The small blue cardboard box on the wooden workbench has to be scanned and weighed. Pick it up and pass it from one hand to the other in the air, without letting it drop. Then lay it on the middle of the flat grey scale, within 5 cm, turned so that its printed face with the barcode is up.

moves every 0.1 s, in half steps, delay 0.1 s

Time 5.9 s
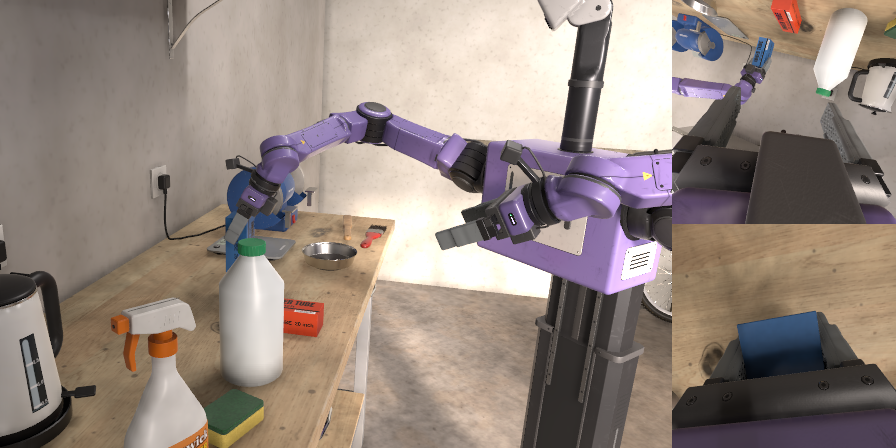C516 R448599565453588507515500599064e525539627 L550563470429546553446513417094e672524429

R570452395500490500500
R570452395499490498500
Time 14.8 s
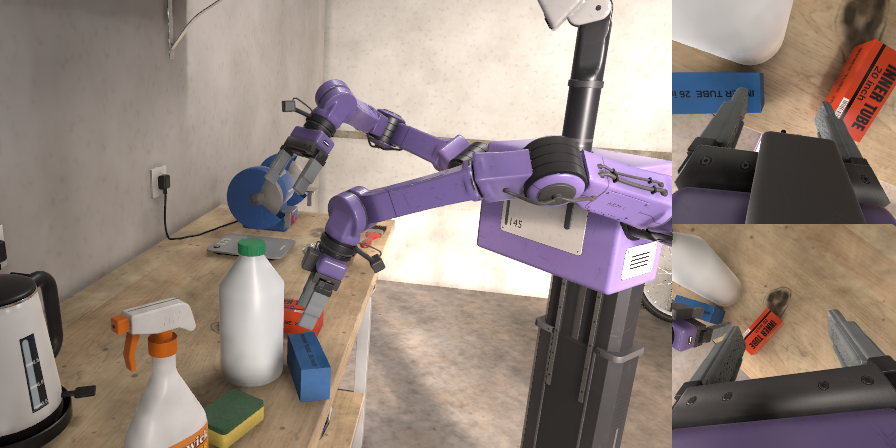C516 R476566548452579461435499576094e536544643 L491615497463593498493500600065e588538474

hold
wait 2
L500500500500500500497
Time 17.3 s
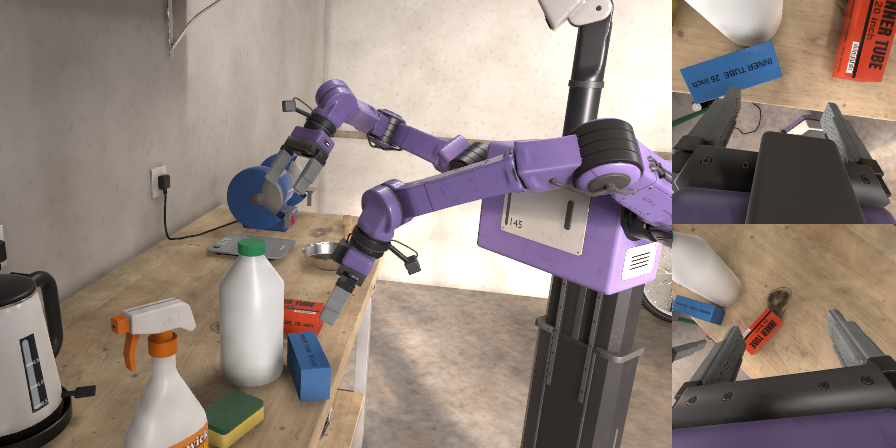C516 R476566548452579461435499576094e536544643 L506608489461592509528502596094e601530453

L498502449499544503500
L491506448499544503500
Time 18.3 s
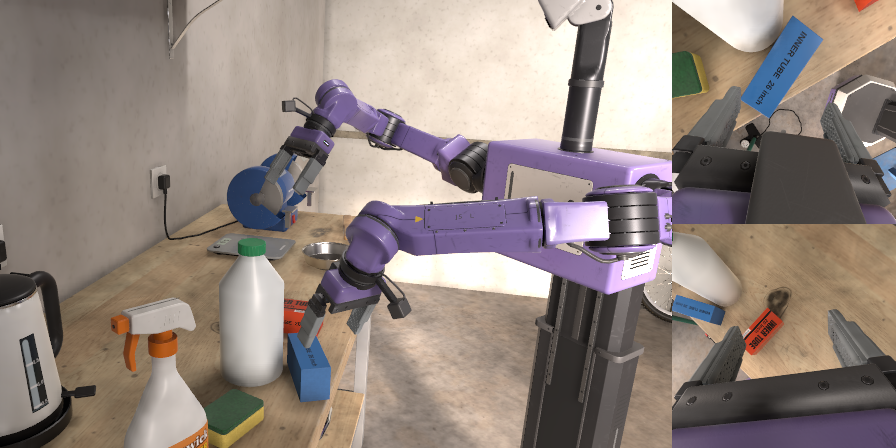C516 R476566548452579461435498576094e536544643 L502610466472591530581506558094e600551444

L493506469499526503500
L496504478499518503500
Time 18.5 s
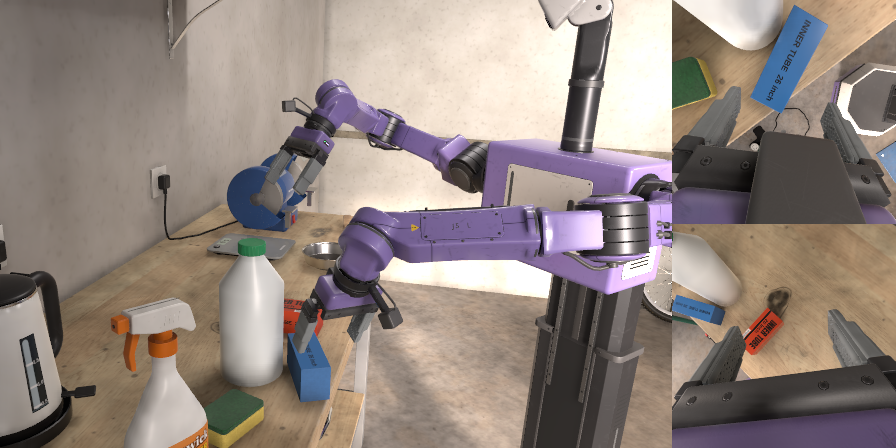C516 R476566548452579461435498576094e536544643 L502611463474591532586506551094e599553445

L498502488
L500500494500504500500
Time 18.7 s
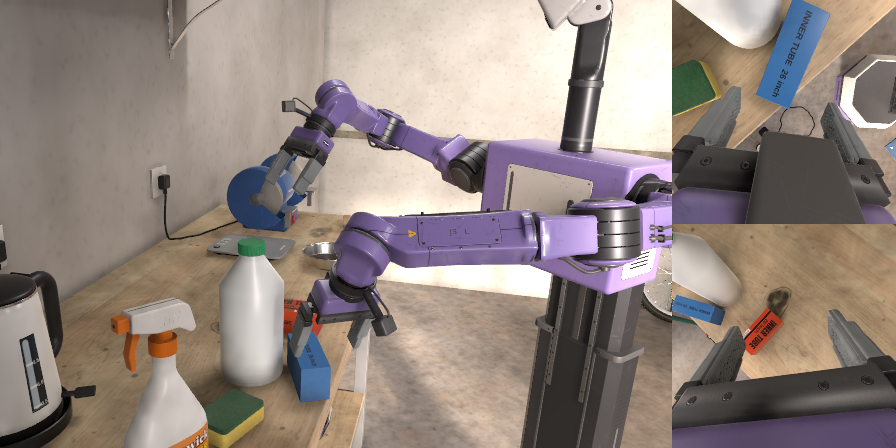C516 R476566548452579461435498576094e536544643 L501611461476591534589507545094e598554446

hold
hold
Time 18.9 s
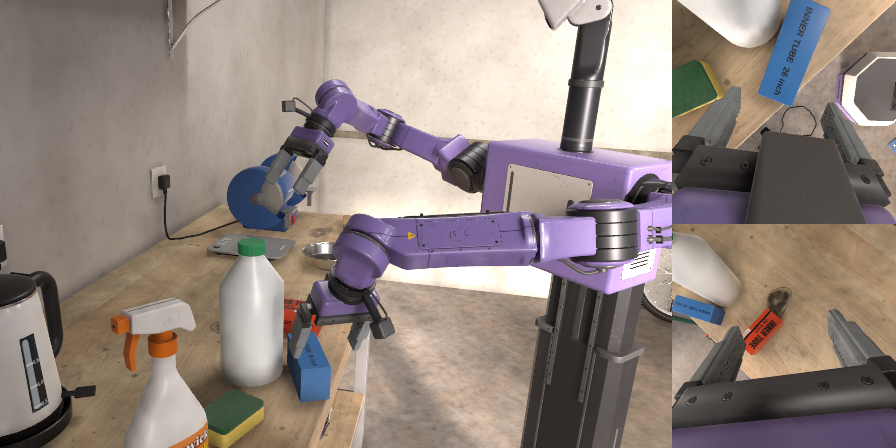C516 R476566548452579461435498576094e536544643 L501611460476591534590507544094e598555447

hold
L498506505
L496516508498500501500
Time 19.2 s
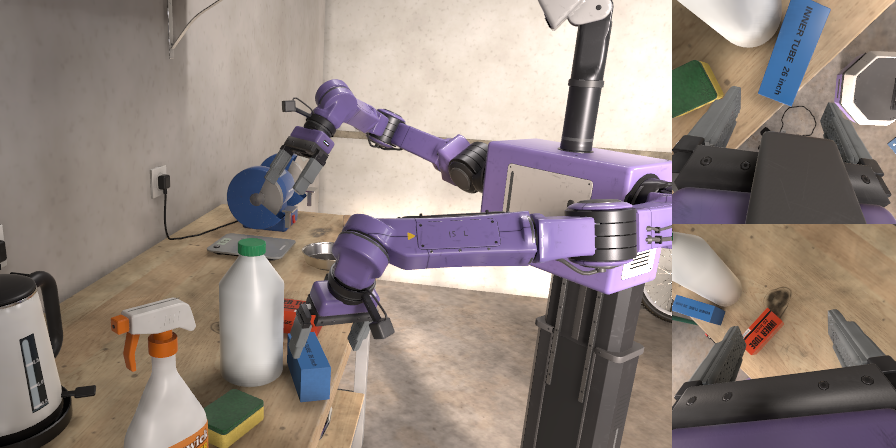C516 R476566548452579461435498576094e536544643 L501612460476591534590507543094e598555447

L493534515
L489548521
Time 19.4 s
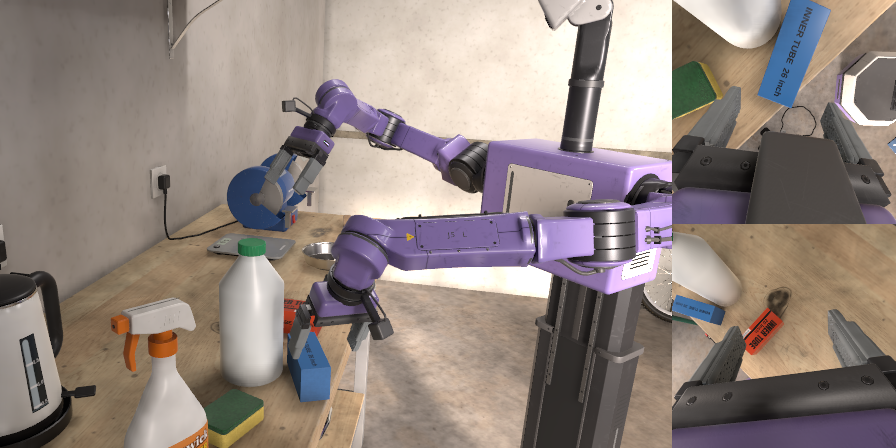C516 R476566548452579461435498576094e536544643 L501613461476591534590507543094e597555448

L485562527
L483566528
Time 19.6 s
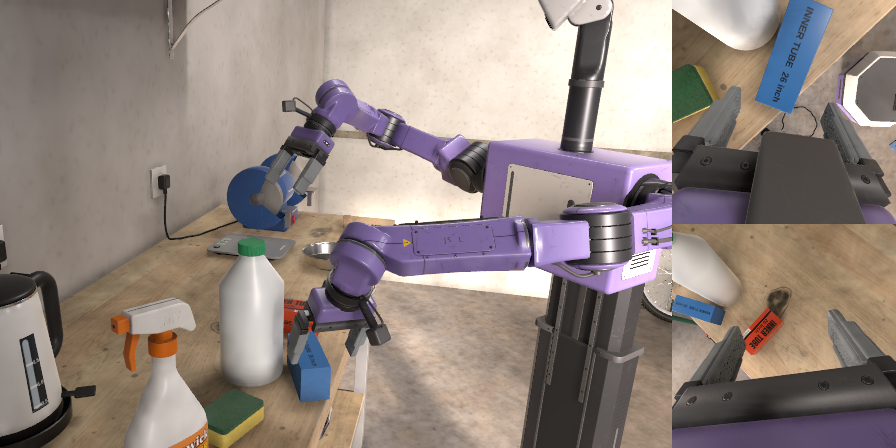C516 R476566548452579461435498576094e536544643 L500618463476591534590508543094e595559450

L488564526501500497500
L493552522500500496500
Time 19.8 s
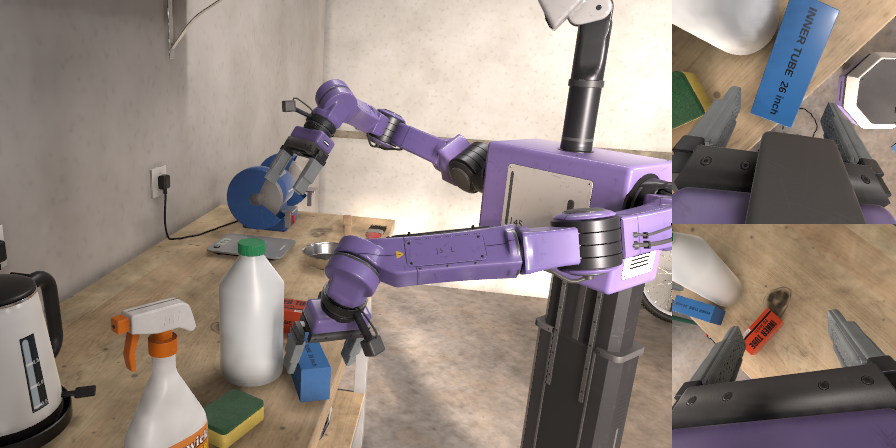C516 R476566548452579461435498576094e536544643 L498624466476591534590507543094e593562453

L503538518502500495500
L508526516504500492500
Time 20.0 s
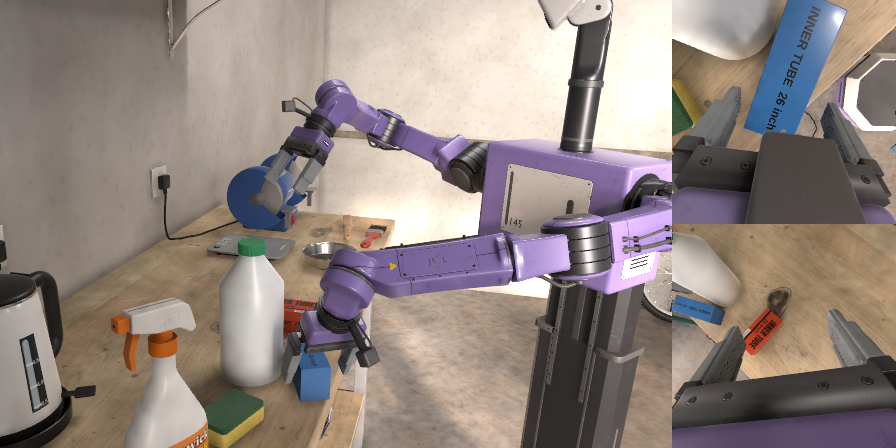C516 R476566548452579461435498576094e536544643 L497628467478591534590506543094e592563455

L511514511504500492500
L509508507504500492500
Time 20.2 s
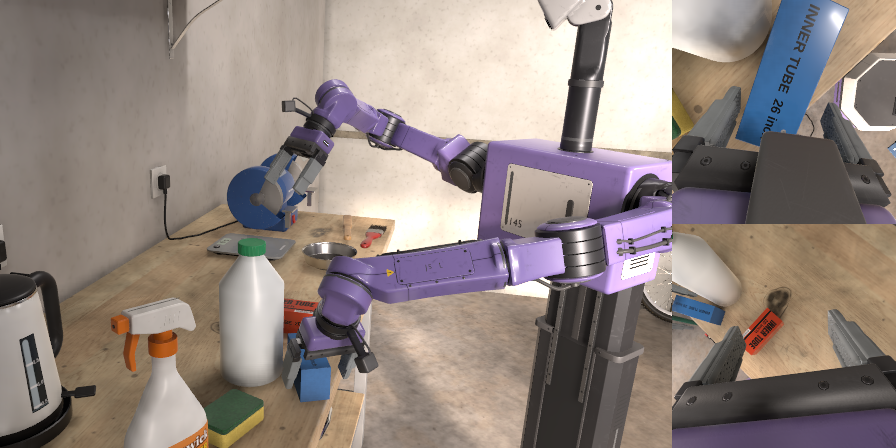C516 R476566548452579461435498576094e536544643 L498630469479591535590504543094e592565456

L508502504
hold
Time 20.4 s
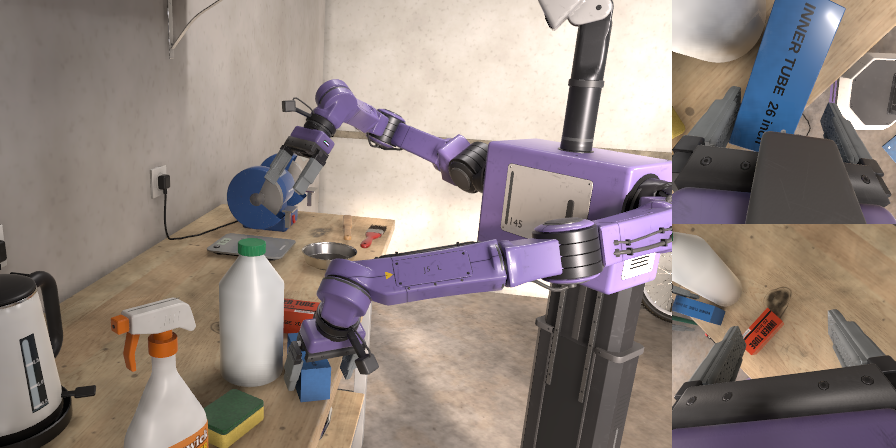C516 R476566548452579461435498576094e536544643 L499631469482592536590501543094e591566458

hold
L502500499500500500460
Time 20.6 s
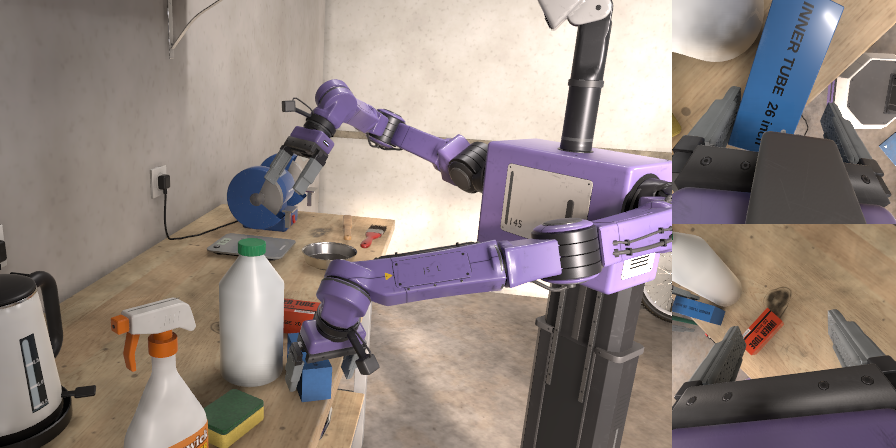C516 R476566548452579461435498576094e536544643 L499631470483592536590500543094e591566458

L499500498500500500460
L500500500500500500460
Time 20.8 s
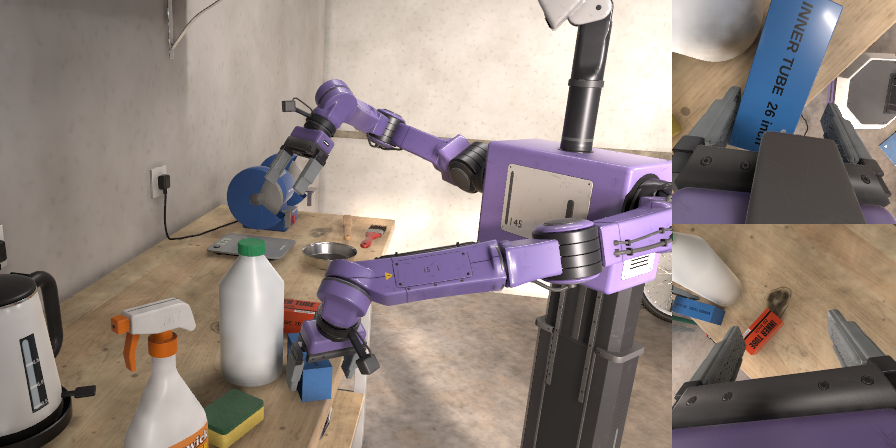C516 R476566548452579461435498576094e536544643 L499631470483592536590500543092e591566457

L500500500500500500489
hold
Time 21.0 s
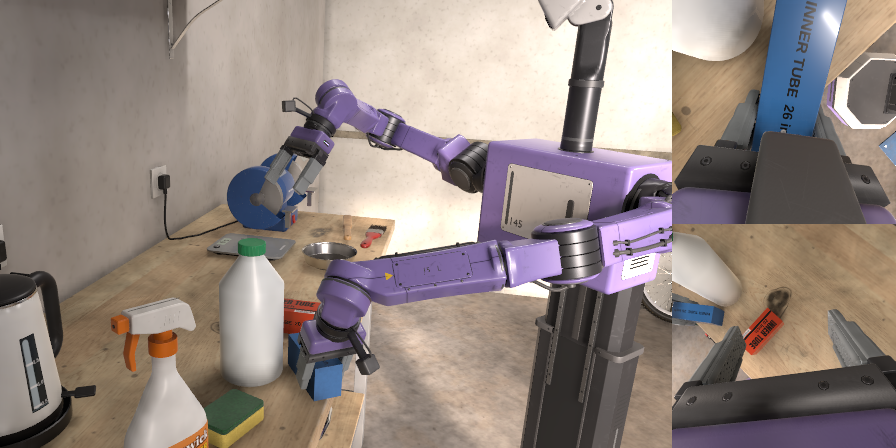C516 R476566548452579461435498576094e536544643 L499631470483592536590500543055e591566458

hold
L500500500500500500494
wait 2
R501502497499500498500 L503490501
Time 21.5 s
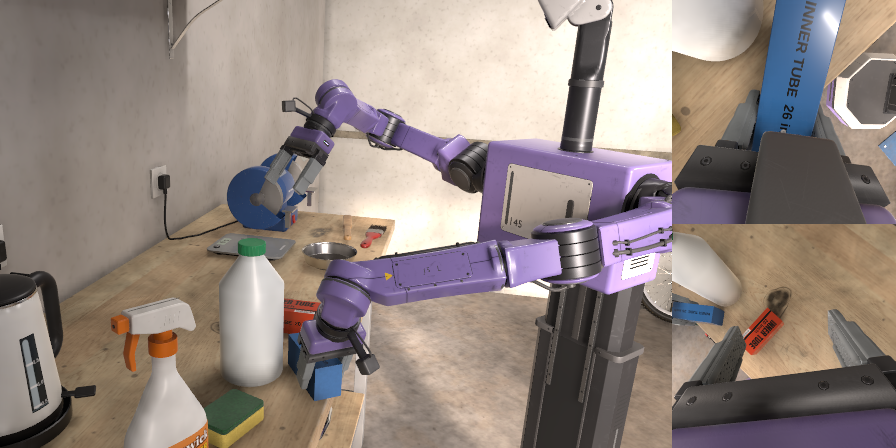C516 R476566548452579461435498576094e536544643 L499631470483591537590500543054e591566458

R503502497498500494500 L506476504
R506506493493502488500 L512454510502496499500e522472462
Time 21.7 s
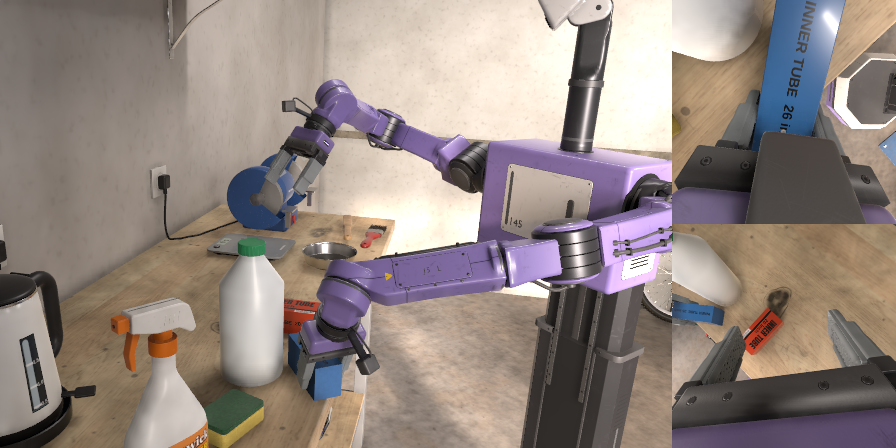C516 R476566548453579461435499576094e536544643 L500631470483591536590500543054e591565458

R509508490490504480500 L517440522506492500500
R512512487486504475500 L518432536512486498500
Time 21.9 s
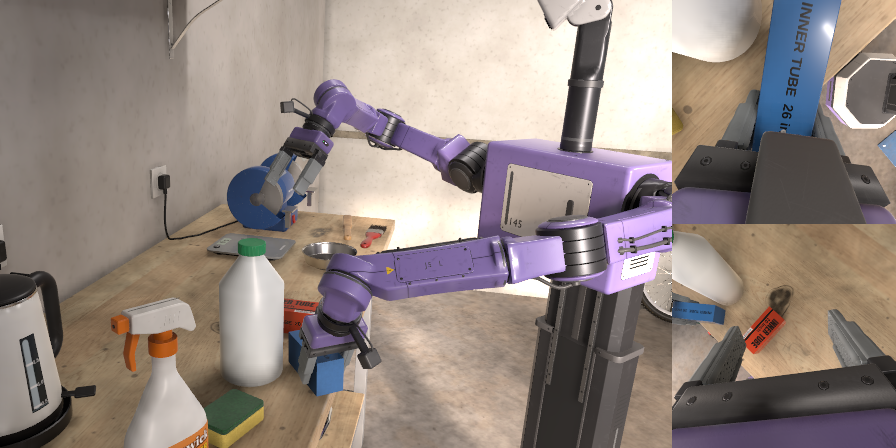C516 R476566548455580460435502576094e536544643 L500628470483592536590500544054e593563455

R513512484484504470500 L514434550518480496500
R513514484484504468500 L510444562523472493500
